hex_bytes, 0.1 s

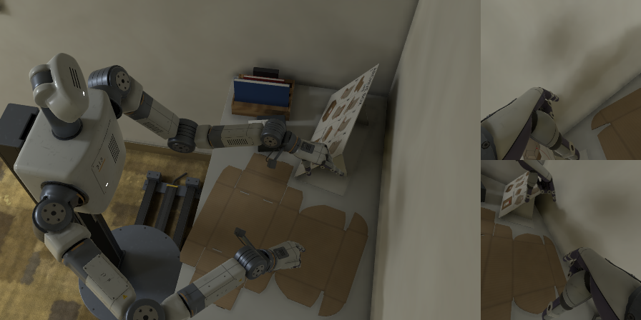R 98 1598 628, 14 99 8, 87 -16 47, 72, tips 15 -12 123, 15 105 124, 6 44 75, -10 40 66, -22 39 60. L 233 1573 915, 45 88 -16, -83 48 30, 72, tips 15 12 123, 15 -105 124, 6 -43 74, -10 -40 66, -21 -39 59. Camera 1793, -2 85 52, 100 3 0

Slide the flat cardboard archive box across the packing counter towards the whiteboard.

80080080080080080040D80080080080080080080080080080080080080080080082381581A7EB7FA7F340A800800800800800800800800800800800800800800800
